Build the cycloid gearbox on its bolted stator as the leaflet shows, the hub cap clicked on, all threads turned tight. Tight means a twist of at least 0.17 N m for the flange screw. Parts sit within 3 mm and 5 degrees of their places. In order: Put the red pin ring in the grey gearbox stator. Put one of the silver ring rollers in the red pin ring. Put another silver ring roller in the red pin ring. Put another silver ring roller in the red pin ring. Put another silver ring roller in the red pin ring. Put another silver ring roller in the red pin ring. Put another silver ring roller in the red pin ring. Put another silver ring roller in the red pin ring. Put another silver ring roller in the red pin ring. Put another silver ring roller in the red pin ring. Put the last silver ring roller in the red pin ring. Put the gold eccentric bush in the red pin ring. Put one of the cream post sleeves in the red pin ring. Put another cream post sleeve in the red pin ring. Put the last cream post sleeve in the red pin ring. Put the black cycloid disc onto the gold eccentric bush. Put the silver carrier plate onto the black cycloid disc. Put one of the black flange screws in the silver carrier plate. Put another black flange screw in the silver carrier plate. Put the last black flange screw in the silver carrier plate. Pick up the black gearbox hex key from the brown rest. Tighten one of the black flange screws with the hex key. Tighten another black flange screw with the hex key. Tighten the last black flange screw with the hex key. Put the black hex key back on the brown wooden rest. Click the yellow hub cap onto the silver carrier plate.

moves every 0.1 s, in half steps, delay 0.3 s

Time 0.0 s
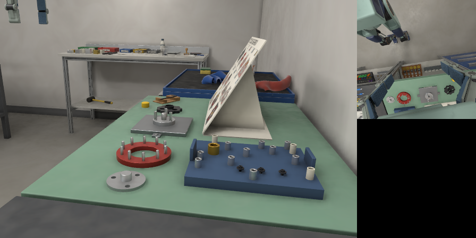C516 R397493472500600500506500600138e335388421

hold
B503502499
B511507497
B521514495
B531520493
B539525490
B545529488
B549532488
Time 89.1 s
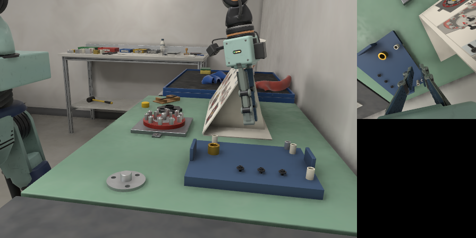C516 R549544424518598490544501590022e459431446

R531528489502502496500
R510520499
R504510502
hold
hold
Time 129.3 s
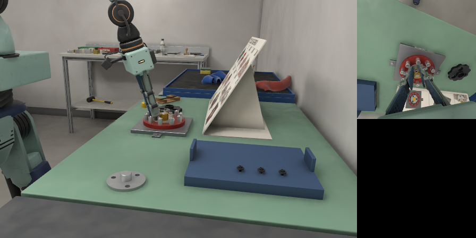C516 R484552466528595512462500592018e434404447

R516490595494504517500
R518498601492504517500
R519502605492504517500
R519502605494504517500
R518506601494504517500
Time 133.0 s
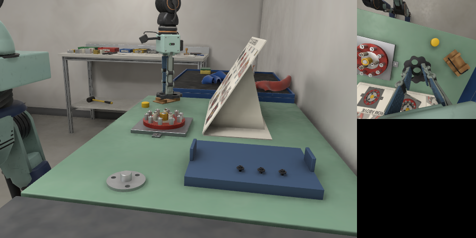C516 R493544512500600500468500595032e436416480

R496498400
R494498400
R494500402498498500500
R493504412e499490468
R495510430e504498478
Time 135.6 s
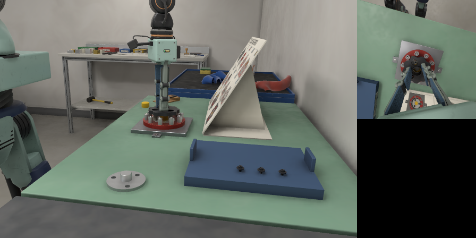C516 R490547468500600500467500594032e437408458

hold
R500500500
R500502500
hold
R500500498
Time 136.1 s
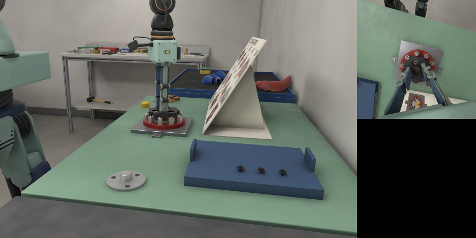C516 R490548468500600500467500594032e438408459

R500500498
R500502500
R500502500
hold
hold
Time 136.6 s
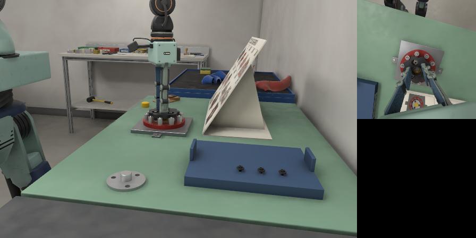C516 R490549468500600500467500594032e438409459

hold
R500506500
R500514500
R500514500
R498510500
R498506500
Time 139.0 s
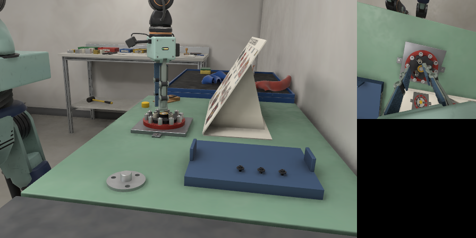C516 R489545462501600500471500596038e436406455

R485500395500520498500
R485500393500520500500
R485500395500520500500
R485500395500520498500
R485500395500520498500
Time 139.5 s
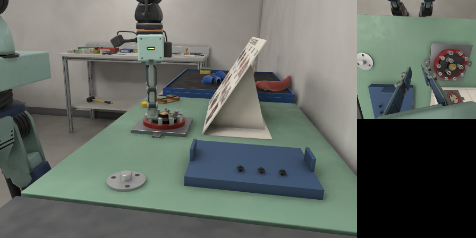C516 R485544433503600500489500599033e433403441

R485500393498520498500
R485502393498520498500
R485504395500520498500
R486518407500518498500
R491540431498512498500
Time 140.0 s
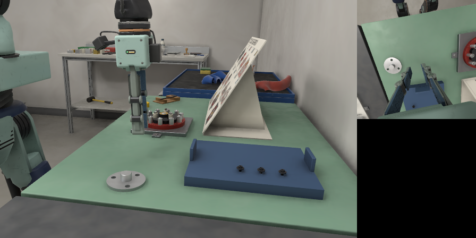C516 R481544403504600500509500600033e432403427

R496548456498508500500
R498540482498504500500
R502524496
R500512502e510506503
R500504500e507502505
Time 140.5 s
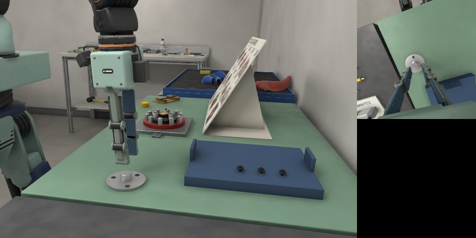C516 R478551382505600500523499597033e436410414

hold
hold
hold
R496514500
R494528501
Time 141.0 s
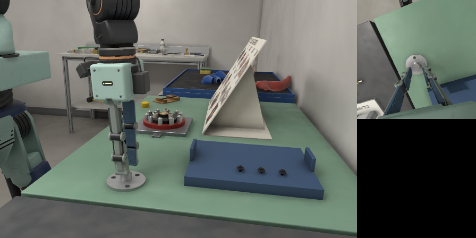C516 R478555381505600499523500597033e438412414

R494530501
R498522500
hold
R500506500
hold
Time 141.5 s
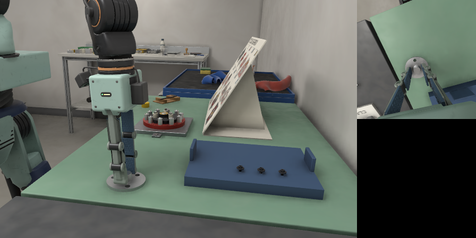C516 R477559381505600499523500597033e440414412

R500506500500500500490
R500506500500500500490
R500506500500500500490
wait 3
R502506500500500498490
R502504500500500498490
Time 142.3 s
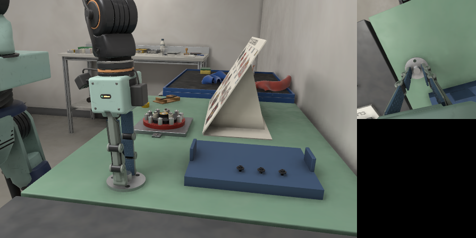C516 R477560381505600499523500597033e440415411

R502504500500500500490
R502504500500500500490
R502504500500500498490
hold
hold
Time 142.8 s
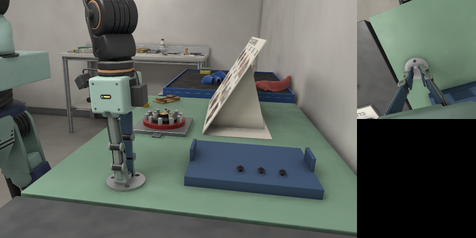C516 R477560381505600499523500597021e440415411

R502480500
R502452498
R500434498
R501430506
R505444532500494502500
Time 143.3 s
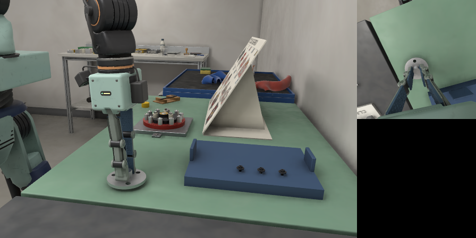C516 R478557381506600499523500597021e439414412

R510462561500486502500
R515480585500482500500
R516494599500480500500
R517500603500480500500
R517500605500478502500
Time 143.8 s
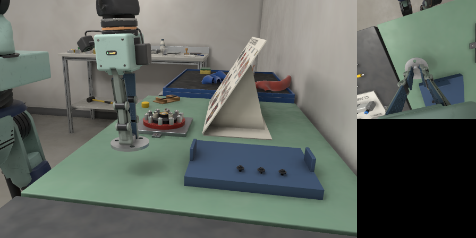C516 R479543391506600499516500599021e431404421

R517500605500478500500
R517500603502480500500
R517500603502478500500
R517500603502478500500
R517500605502480500500
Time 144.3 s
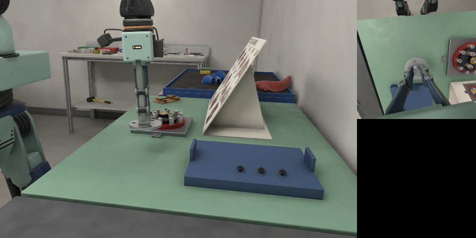C516 R483542419505600499496501600021e431401434

R517500603500480500500
R517500603500478500500
R517500603502478500500
R516502593502480500500
R512504577502484500500
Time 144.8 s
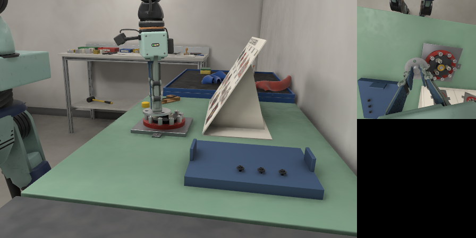C516 R488542448505600501476500597021e432402446

R507510552502490498500
R502516524
R501514508500498500500
R502508500
R500504498
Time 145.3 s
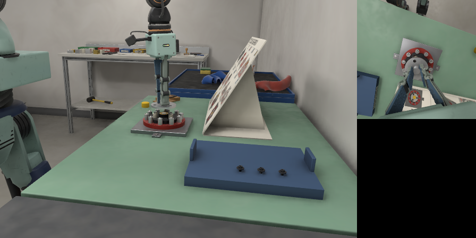C516 R491544468505600502462500593021e434405455

hold
hold
R500500500
hold
hold
R500502500
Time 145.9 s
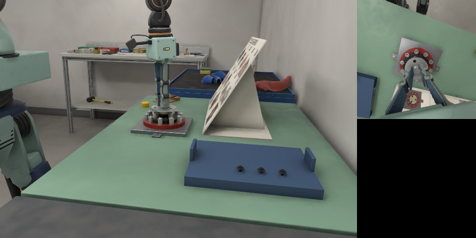C516 R491546469505600502462500592021e436406456

R500504502
hold
R500502500
hold
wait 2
R502500500
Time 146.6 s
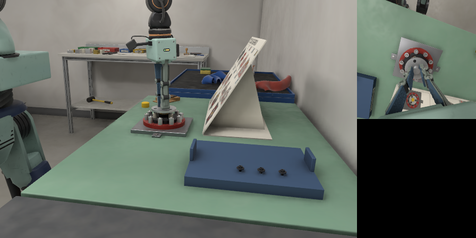C516 R491547469505600502462500592021e436407456

R502502500
R500504500
R500504500
R500504500
R500504500
hold
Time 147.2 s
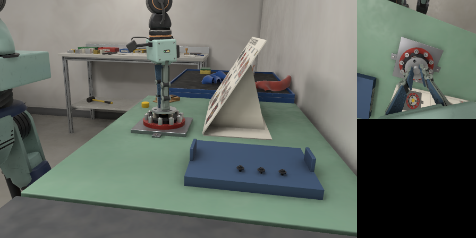C516 R491548469505600502462500592021e437407456

hold
hold
R500502500
R500504500
R500504500
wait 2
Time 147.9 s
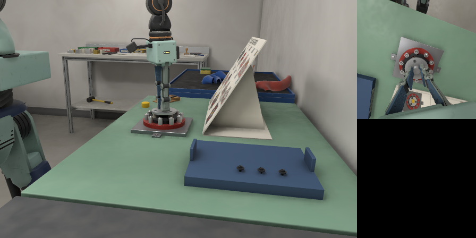C516 R491548469505600502462500592021e438408457

R500502500500502500510
R500502500500502500509
hold
hold
R502490496
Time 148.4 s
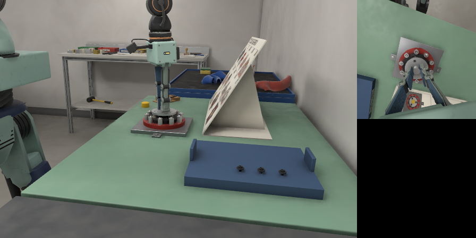C516 R491549469505600502462500593026e438408457

R505466489e478484498
R517458468500504500500e479482488
R532470438500510500500
R546488415500514502493
R549498407500514502500
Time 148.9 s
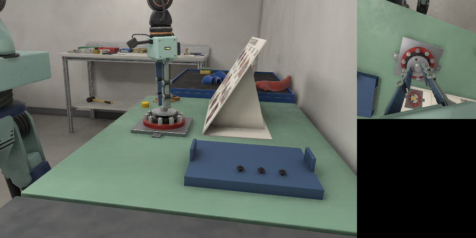C516 R492544467505600502463500593030e436406456

R549500405498514502500
R548500403498516502500
R550500402500516500500
R550500400500516500500
R550500400498514502500
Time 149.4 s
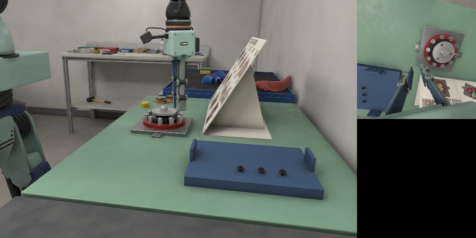C516 R505541443503600501475500597023e440408447

R549502405498514502500
R549502405498516500500
R550500402500516500500
R551500404500514500500
R550502402498514500500
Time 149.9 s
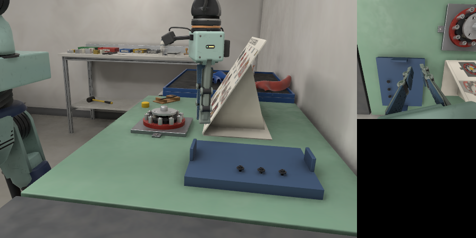C516 R518541416501600500489500599023e449417435

R545512411498514500500
R537530428500512500500
R525538451500508498500
R512536479
R504524496
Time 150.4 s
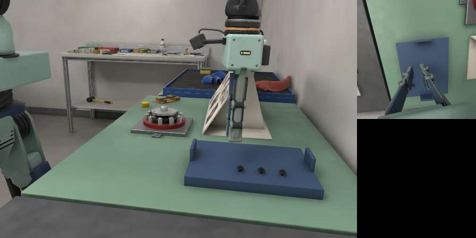C516 R530542392500600500502500600023e458433422

R500514500
R500508500
hold
hold
R500500502
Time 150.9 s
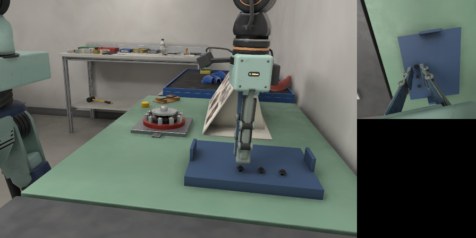C516 R534550386500600500505500600023e461442418

hold
hold
hold
R502514498
R504526498
R502526498
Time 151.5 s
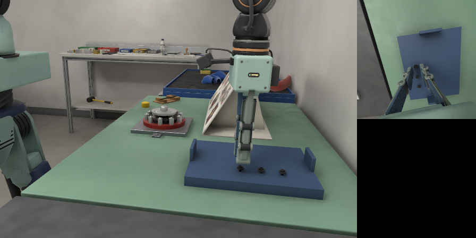C516 R534551386500600500505500600023e462442418

R500516500
R498510500
R500504500
hold
R500500500500502500488
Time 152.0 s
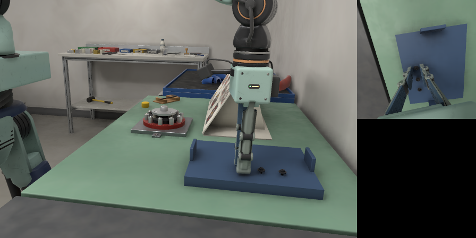C516 R534555385500600500505500600023e463445417

hold
hold
hold
hold
hold
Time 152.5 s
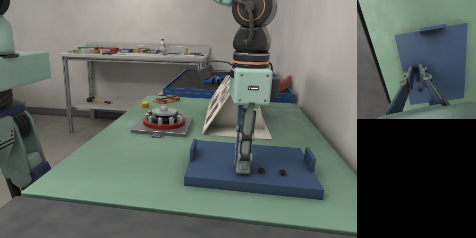C516 R534556385500600500506500600014e463446417

R500474500
R500448500
R500430500
R498430504
R489442527
R475458553500504502500
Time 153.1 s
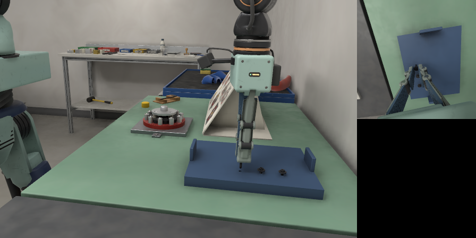C516 R534550385501600500506500600014e462442418

R466476576500506502500
R459490591500506502500
R454500597500506502500
R454500597500508500500
R455500595500508500500e474460557
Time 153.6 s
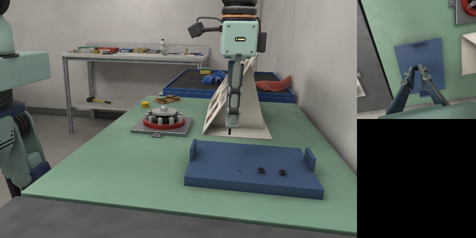C516 R528537398501600500509500600014e456428425

R456500597500508502500e474466557
R458500597500506502500e473470551
R455500595500506502500e473472549
R453500595502508502500e471474547
R455500595502508502500
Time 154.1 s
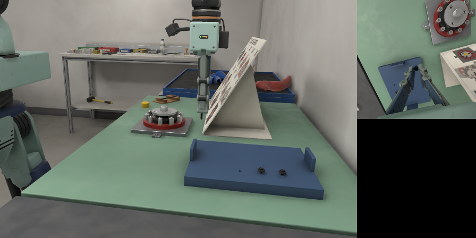C516 R516537425501600499516501599014e448415440

R456500597500506502500
R457502595500506500500
R462510584500506500500
R469520568502506502500
R482526540
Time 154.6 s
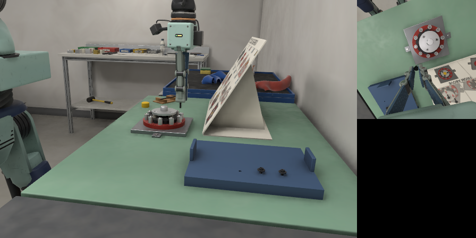C516 R505537449500600500522500597014e439409454

R493526515
R498518502
R500508500
R500502500
R500502500
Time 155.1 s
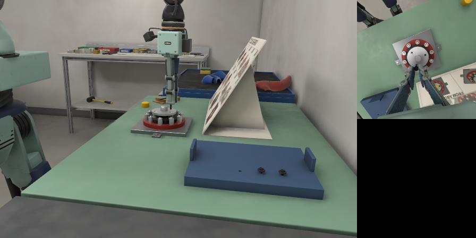C516 R498543464500600500526500597014e438409461

hold
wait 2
R500502500
R500504502
R500508502
R500512502
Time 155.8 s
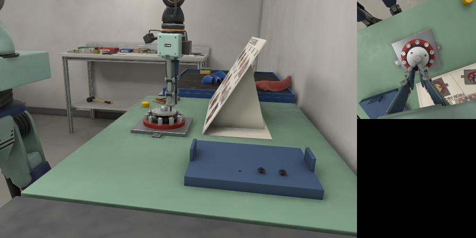C516 R498543464500600500526500597014e438409461

hold
hold
hold
R500508500
R500518500
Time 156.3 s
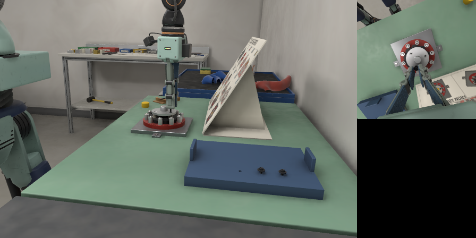C516 R498546465500600500526500597014e439410461

R500518500
R500514500500504498500
R498508500500516498500
R500502500500530500500
R500502500500542502500
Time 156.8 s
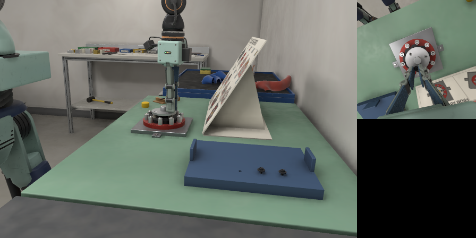C516 R498549465500600500526500596014e441412462

R500502498500548500500
R500502500498532500500
R500502500
R500502500500502500500
hold
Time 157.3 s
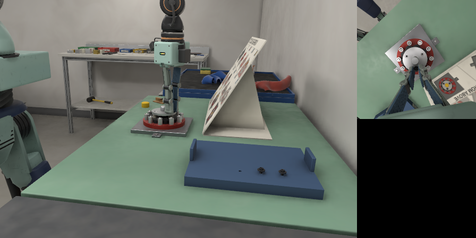C516 R498549464500600500556500583014e441412464

R500502500500500500510
R500502500500500500506
hold
hold
R500498500
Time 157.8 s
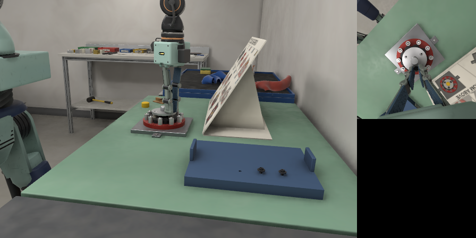C516 R498549464500600500558500581015e440413465

R503478494
R508458483500498500503
R524462455
R543480427
R553494410
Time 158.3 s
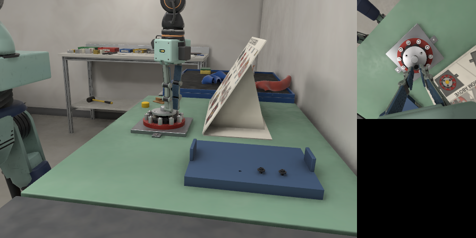C516 R498546463500600500558500582020e439412465

R553498406
R551500406
R553500406
R553500406
R552500404
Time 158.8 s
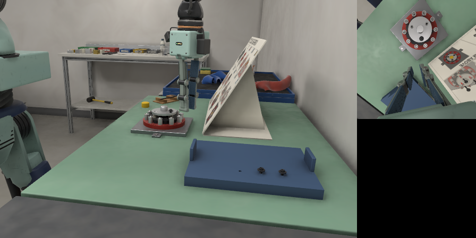C516 R510541442500600500557500582023e444413455

R553502406
R554502404
R554500404
R553500406
R553502406500502498500
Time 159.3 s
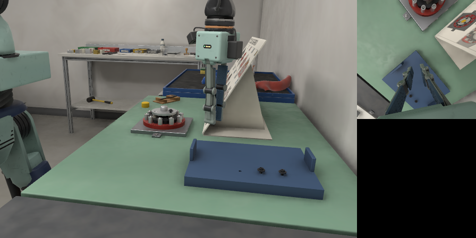C516 R525541416499600500557500582023e454423441

R553506408
R544520421
R534534440
R521538468
R509532489
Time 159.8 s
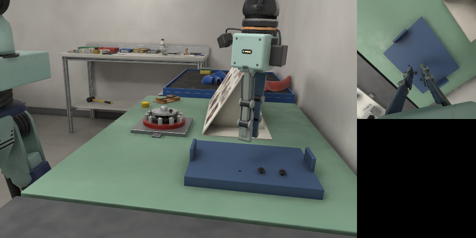C516 R539542390499600501558500581023e463441425

R504520498
R502508500
R500504500
hold
R500502502
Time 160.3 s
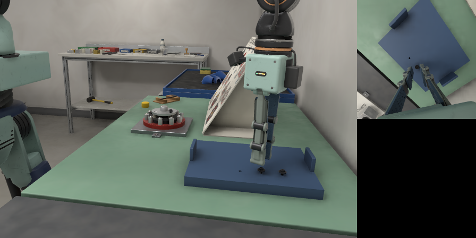C516 R543550384500600500558500582023e466455418

hold
R500500500
hold
R500502500
R500512500
R500524502
R500526502
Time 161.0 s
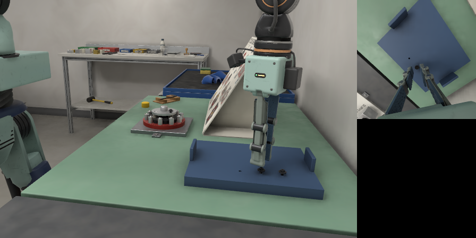C516 R543551384500600500558500582023e466455418

R500518500
R500508500
hold
hold
R500500500500500500488
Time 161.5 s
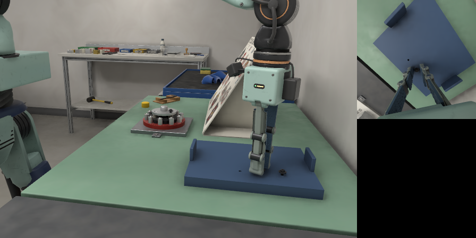C516 R543556384500600500558500582023e467458418

hold
hold
hold
hold
R500500500500500500496
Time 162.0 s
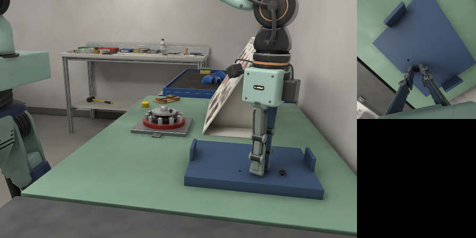C516 R543556384500600500558500582015e467458418

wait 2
R500476500
R500450500
R500432500
R496434504
R488442521500504502500
R476454543500508502500
